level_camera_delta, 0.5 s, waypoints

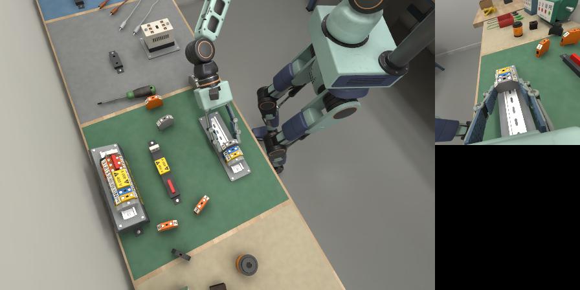R 97 747 331, 35 63 -70, -90 0 -44, 54. Base. Camera 803, 8 92 39, 100 -9 0

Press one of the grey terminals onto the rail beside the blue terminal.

R501508498501499501488
